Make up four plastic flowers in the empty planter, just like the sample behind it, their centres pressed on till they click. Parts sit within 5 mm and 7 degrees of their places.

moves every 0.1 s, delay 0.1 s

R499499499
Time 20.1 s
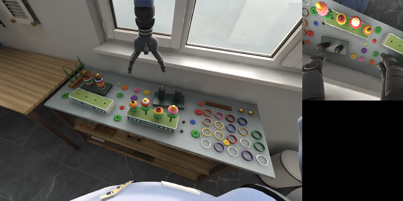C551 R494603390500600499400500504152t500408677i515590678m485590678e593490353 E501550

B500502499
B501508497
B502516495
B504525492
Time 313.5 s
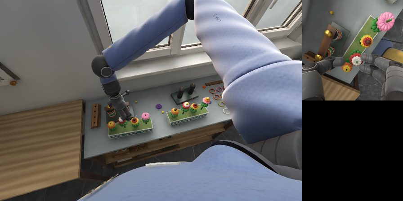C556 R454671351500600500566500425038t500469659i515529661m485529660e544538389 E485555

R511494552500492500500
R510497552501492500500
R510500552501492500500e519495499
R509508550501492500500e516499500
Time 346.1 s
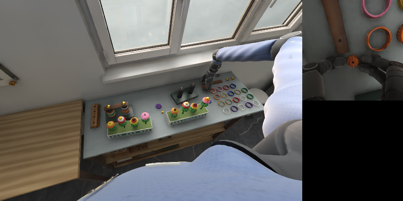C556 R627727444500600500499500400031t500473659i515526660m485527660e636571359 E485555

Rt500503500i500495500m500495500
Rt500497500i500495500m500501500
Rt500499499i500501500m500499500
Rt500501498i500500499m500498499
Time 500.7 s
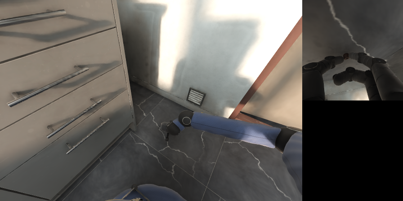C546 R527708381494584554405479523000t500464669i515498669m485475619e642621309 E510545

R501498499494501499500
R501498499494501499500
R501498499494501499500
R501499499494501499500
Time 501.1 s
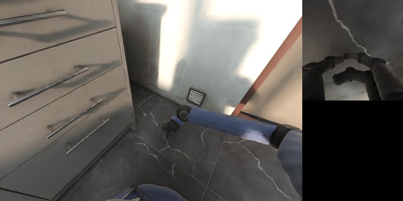C546 R527708380495588547405481526000t500464669i515498669m485475619e639621312 E510545

R501499499494501499500
R501499499494501499500
R501498499495501499500
R501498499495501499500e493493511
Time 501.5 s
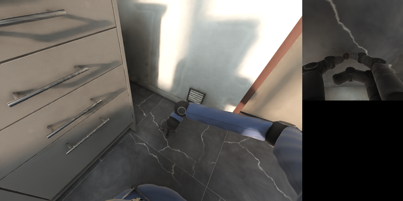C546 R528708379497592540405484528000t500464669i515498669m485475619e636619316 E510545

R501499499494500499500e494489513
R501499499494500499500e494486514
R501498499494501499500e495485514
R501499498494501499500e495485513
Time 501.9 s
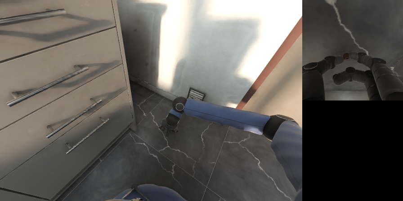C546 R529708378498595532406487530000t500464669i515498669m485475619e634614321 E510545

R501499499494501499500e495486512
R501499498494500500500e496486510
R501499499494501500500e496485511
R501499499494501499500e496486511
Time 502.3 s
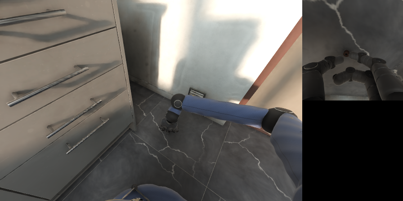C546 R529708378498597524406490532000t500464669i515498669m485475619e633607326 E510545

R501499499494501499500e495486511
R501499498494500500500e496487509
R501499499494500500500e496487509
R501499499494501500500e495488509
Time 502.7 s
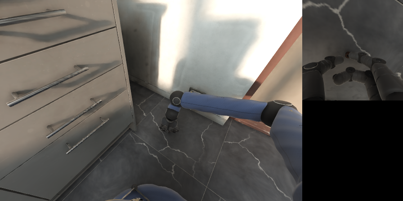C546 R530709377499599516406493534000t500464669i515498669m485475619e631601330 E510545

R501499499495501499500e495487509
R501499498495500499500e494487509
R501499499494500499500e494487509
R501499499494501500500e494489508
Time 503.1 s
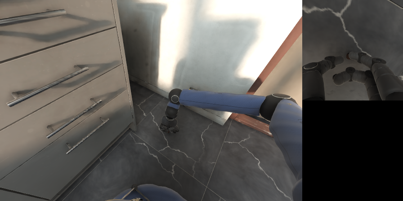C546 R530709376500600508406497535000t500464669i515498669m485475619e628595334 E510545

R501499498494501500500e495489507
R501499498494501500500e495489507
R501500498494500500500e495489507
R501500499495500500500e494490507
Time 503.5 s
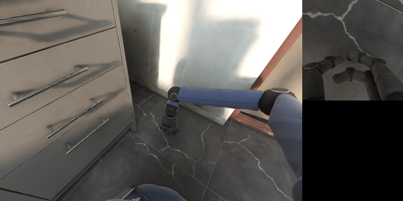C546 R531709375500600500407500536000t500464669i515498669m485475619e626590338 E510545

R501500499495501500500e493490507
R501500499494501499500e492489508
R501499498494501500500e493490507
R501499498494500500500e494491506
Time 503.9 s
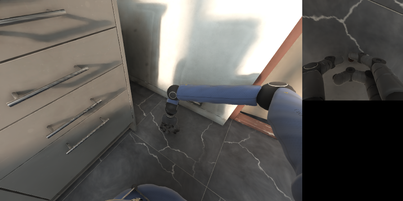C546 R531710374500600493407502537000t500464669i515498669m485475619e624587340 E510545

R502499499495500500500e493491506
R501500499495501499500e491491507
R501500498494501499500e491491507
R501500498494501500500e491492507
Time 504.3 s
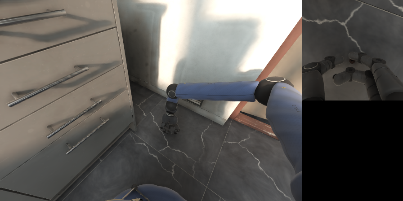C546 R532710373500599484408506538000t500464669i515498669m485475619e620581344 E510545

R502499499494500500500e492492506
R502500498494500500500e491493506
R501500498494501500500e492493505
R501500498495501500500e489493507
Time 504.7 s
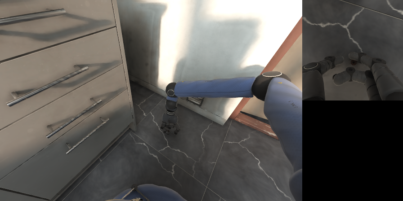C546 R532710372499597476408509538000t500464669i515498669m485475619e617577346 E510545

R501500499495501500500e490493506
R501501498494501500500e489494506
R502501498494501500500
R501500498495500500500e490499505
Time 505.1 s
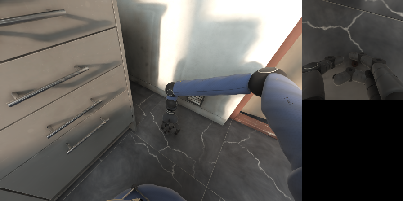C546 R533711371499595468408512538000t500464669i515498669m485475619e613575348 E510545

R501500499495500500500
R501499500
hold
hold
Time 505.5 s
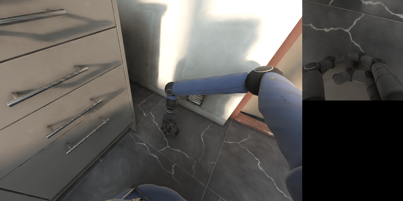C546 R533711371499593464408513538000t500464669i515498669m485475619e611574349 E510545

hold
R500499499498500500500e494499503
R501500498495501500500e488497506
R501500498494501500500
R501500498495501500500e489498505
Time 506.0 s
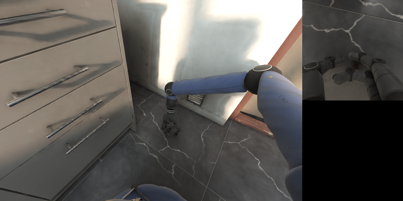C546 R533712371498592460409515538000t500464669i515498669m485475619e608573351 E510545

R502501498495500500500
R501500498494500500500
R501501498494501500500
R501501498495501500500
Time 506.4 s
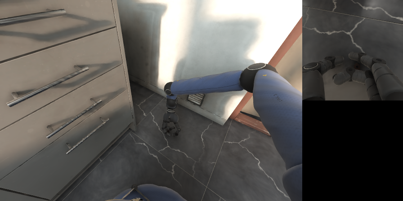C546 R534712369498588453409518537000t500464669i515498669m485475619e604574352 E510545

R502501498495501500500e489503504
R501500498494500500500e483497506
R501500498494500500500
R501501498494501500500e484501505
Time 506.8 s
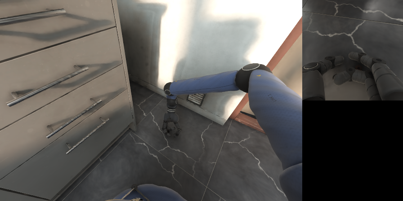C546 R534713369497584446409520537000t500464669i515498669m485475619e599573354 E510545

R502502498495501500500
R501500498495500500500
R502500498495500500500
R502501498495501500500
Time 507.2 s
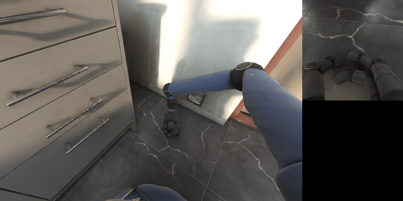C546 R535713368496579439409523536000t500464669i515498669m485475619e595574355 E510545

hold
hold
hold
hold
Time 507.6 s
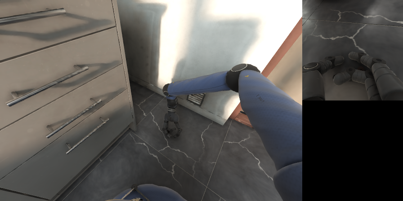C546 R536713367495577437410524536000t500464669i515498669m485475619e594575355 E510545

hold
hold
Rt500494501
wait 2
Rt500496500
hold
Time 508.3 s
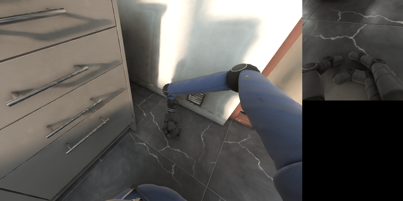C546 R536713367495577437410524536007t500457670i515498669m485475619e594575355 E510545

hold
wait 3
R499492500
R499486500
R499488501503499499500
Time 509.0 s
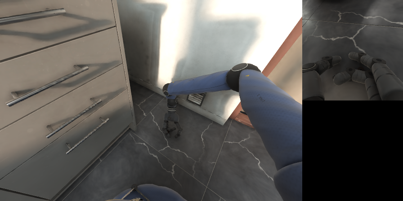C546 R535711367495577437410524536008t500456670i515498669m485475619e595573355 E510545

R500494500505499499500
R499497499505500500500
R500497500505500500500
R499497501505500500500
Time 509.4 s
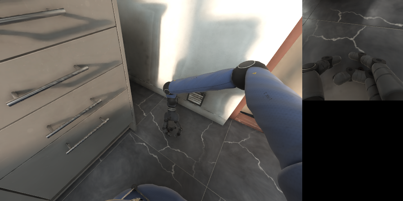C546 R535710367496582442410522537008t500456670i515498669m485475619e599571354 E510545

R499497500505499500500
R499498500507499500500
R499498500509499500500e514492496
R499496500512499499500
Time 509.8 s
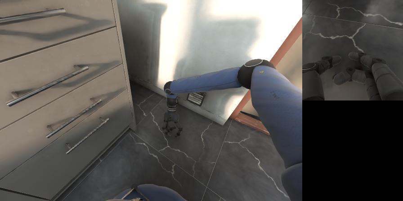C546 R535709368497586449409519537008t500456670i515498669m485475619e603569353 E510545

R498495501514499499500
R497496501515499500500
R497496500514499500500
R498497500513500500500
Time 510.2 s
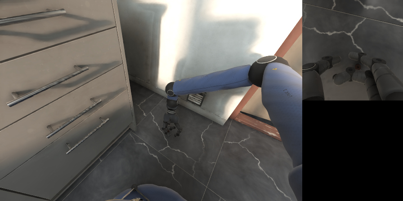C546 R534709369499595469409512539008t500456670i515498669m485475619e612564350 E510545

R498497500512500500500
R499497500512499500500
R498497500511499500500e509496496
R499498500511499500500
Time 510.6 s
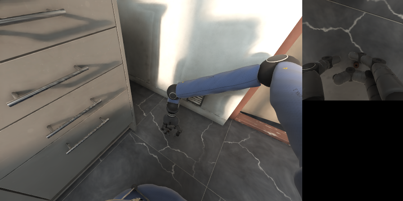C546 R533708369500599485408505539008t500456670i515498669m485475619e617562348 E510545

R499498500511499500500
R498498499511499500500
R498498499511499500500
R498498499512499500500e506500497
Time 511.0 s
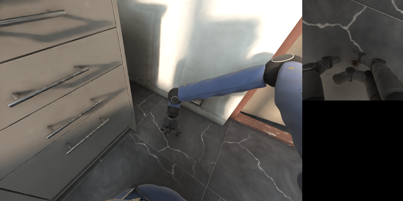C546 R532708370500600501408500538008t500456670i515498669m485475619e620562347 E510545

R499499500512499500500
R498499500511499500500
R499499499510499500500
R499499499510499500500
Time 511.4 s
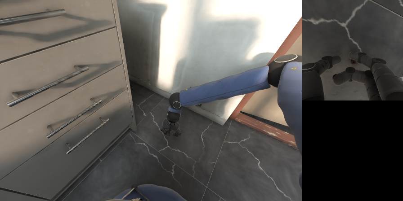C546 R532708370500599516407494536008t500456670i515498669m485475619e622562346 E510545

R499499499509500501500e504504497
R498499499509500501500
R498498500508499500500
R499499499507499500500
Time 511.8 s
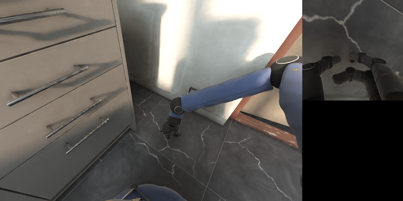C546 R531707370499596529407489534008t500456670i515498669m485475619e623562345 E510545

R499499500507499500500
R499500500508499500500
R499499499508499500500
R499499499508500500500
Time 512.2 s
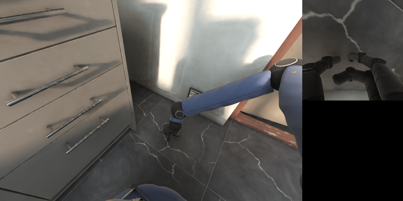C546 R531707370499592538406485532008t500456670i515498669m485475619e624565344 E510545

R499499500509500501500e510518491
R499500499510499501500e516526486
R500500498510499500500
R498500499511499500500
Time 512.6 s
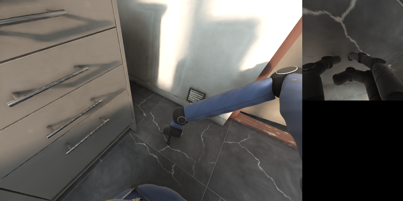C546 R530708370498587550406481529008t500456670i515498669m485475619e628573341 E510545

R498500500512499501500e510515491
R498501499512499501500e516521486
R499500498512499501500e517519485
R497500498511499501500e506507495
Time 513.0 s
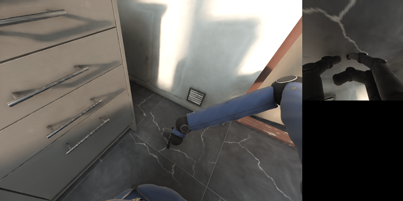C546 R529708370496577563406476524008t500456670i515498669m485475619e633580336 E510545

R499500499511499501500e492493506
R498500499510499501500e478480519
R500499499508499501500e468474525
R500498500505499501500
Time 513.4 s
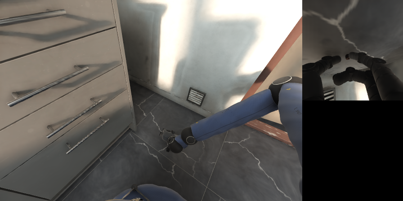C546 R529709370495568573406472520008t500456670i515498669m485475619e627576341 E510545

R501498501
hold
hold
hold
hold
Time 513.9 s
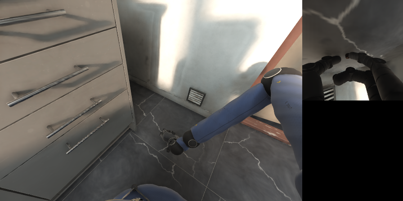C546 R529708370494567574406472519008t500456670i515498669m485475619e623572344 E510545

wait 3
R499500503e506509495
R498501506e511515491
R498502507e510516491
R498501508e508511493
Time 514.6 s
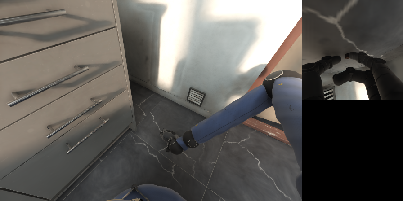C546 R529709372495567574406472519008t500456670i515498669m485475619e627577341 E510545

R499500507e507511493
R499499506e508509493
R499499504e507510493
R500500504e507510493
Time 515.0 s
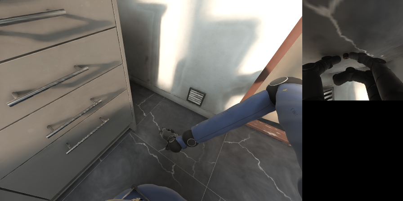C546 R528709375495567574406472519008t500456670i515498669m485475619e631581337 E510545

R500499503e504505496
Re500502499
Rt500500499
hold
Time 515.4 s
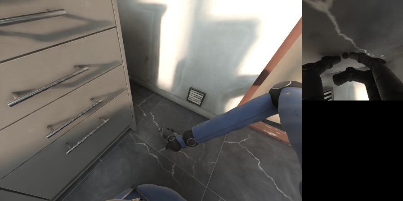C546 R528710376494567574406472519008t500456670i515498669m485475619e632583336 E510545

hold
hold
Rt500500501
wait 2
R500500501t500499500e502506497
Re504508495
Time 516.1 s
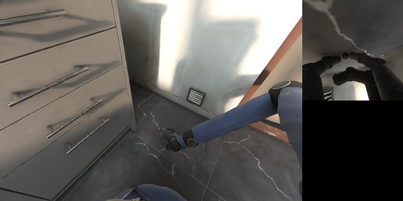C546 R528710376494567574406472519008t500456670i515498669m485475619e632583336 E510545

R500500501
R500500501t500500499
Rt500499499
hold
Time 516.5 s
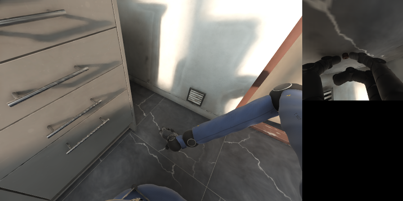C546 R528710376495567574406472519008t500456668i515498669m485475619e633584335 E510545

Rt500500499
Rt500501500
Rt500507500
Rt500507500
Rt500505499
hold
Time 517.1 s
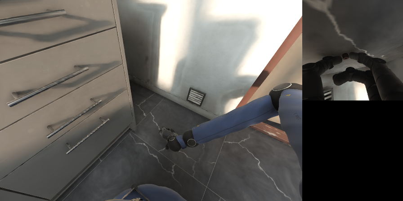C546 R528710376494567574406472519002t500462668i515498669m485475619e633584335 E510545

hold
hold
hold
hold
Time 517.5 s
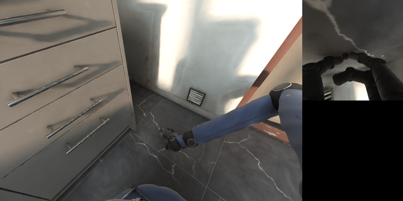C546 R528710376494567574406472519001t500463667i515498669m485475619e633584335 E510545

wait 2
R500496500499500500500
R500494500497500499500
R500494499494501499500
R500495499492501499500
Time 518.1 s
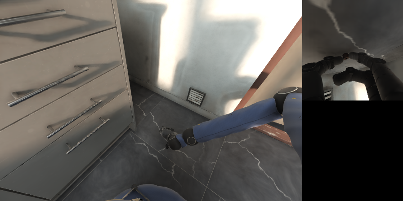C546 R528709376495570571406473520001t500463667i515498669m485475619e640591328 E510545

R502496500491501500500
R503497501490500499500
R503498500489501499500e497517495
R502499499489501499500e488501510
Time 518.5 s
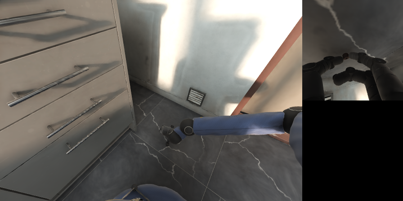C546 R529708376496578562406476524001t500463667i515498669m485475619e645601319 E510545

R501499499486501499500
R502500499482501498500e479490521
R503500499480502498500
R503500499480502498500
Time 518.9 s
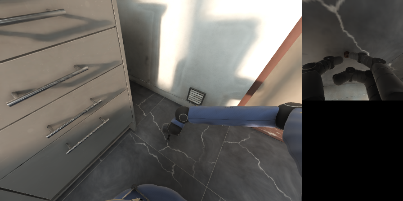C546 R530709375497591541406483531001t500463667i515498669m485475619e638599326 E510545

R502501498479502498500
R502500499479502498500e479482522
R501500498479502499500e478470526
R501500498479501499500e477462528
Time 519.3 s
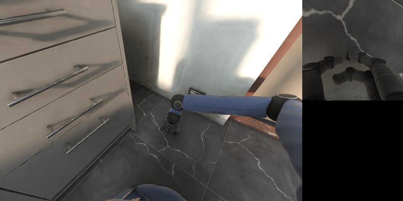C546 R531710373499599514407494537001t500463667i515498669m485475619e631592334 E510545

R502501498479501499500e476471524
R503501499479501499500e475473522
R503502498479501500500e475480519
R502501498479501500500e470480520
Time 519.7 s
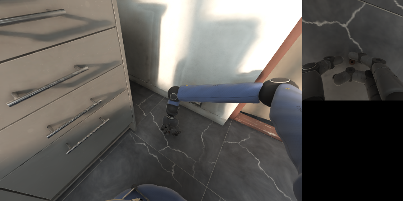C546 R533710371499599485408506539001t500463667i515498669m485475619e622580343 E510545

R503503497479502500500e466480521
R503502499480502500500e463485520
R503503498480501501500e463492517
R503504497481501501500e459497517
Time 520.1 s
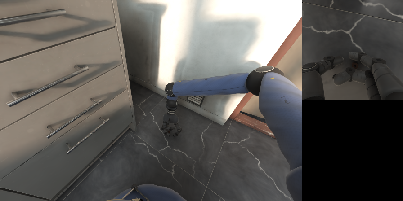C546 R534712369498591460409515539001t500463667i515498669m485475619e612575349 E510545

R503505497483501500500e460502514
R502504497485501500500e460501512
R501504498489501500500e468506509
R501503499493500500500e478507504
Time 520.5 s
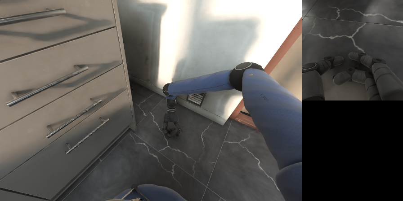C546 R535713367496578438410523536001t500463667i515498669m485475619e594574356 E510545

R501503499
R500501500499500500500
hold
hold
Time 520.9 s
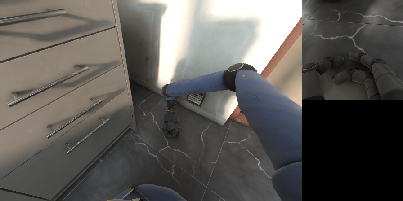C546 R535714367495576436410524535001t500463667i515498669m485475619e591575356 E510545

Rm500499500
hold
R500493500
R500486500m500500501
